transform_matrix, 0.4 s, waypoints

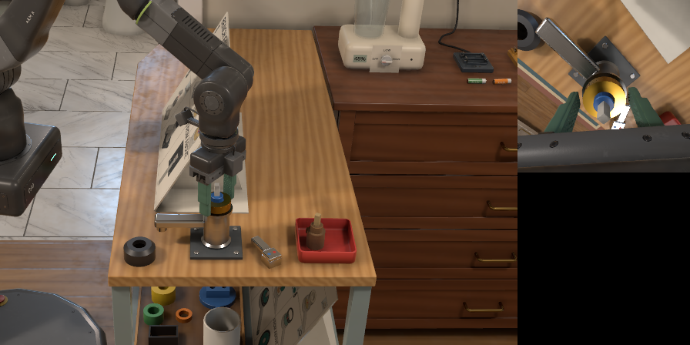R 589 -166 104, 0 0 -100, 44 90 0, 62. Base. Camera 833 -1473 1031, -11 83 -54, 99 16 5
matrix: -0.898 0.441 -0.001 0.589 0.441 0.898 -0.004 -0.166 -0.001 -0.003 -1.000 0.104; gripper: 0.062
base: 0.000 0.000 0.000

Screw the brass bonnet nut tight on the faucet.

matrix: -0.895 0.446 -0.002 0.589 0.446 0.895 -0.004 -0.166 0.000 -0.005 -1.000 0.104; gripper: 0.041
